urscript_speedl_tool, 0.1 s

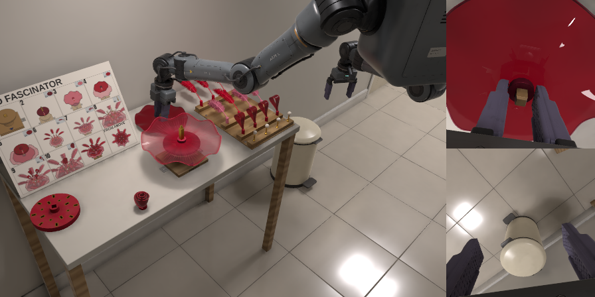R 544 882 1474, 0 100 0, -97 0 -23, 94. L -189 877 1251, -10 99 -9, 69 0 -72, 29. Base. Camera 1703, 3 63 77, 100 -5 0

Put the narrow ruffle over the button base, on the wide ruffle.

speedl(in_tool([0.000, 0.000, 0.000, 0.00, 0.00, 0.00]), a=5) # right
rq_move(0) # right
speedl(in_tool([-0.009, 0.003, -0.081, 0.00, 0.00, 0.00]), a=5) # left
rq_move(187) # left
set_base([0.000, 0.000, 0.00])
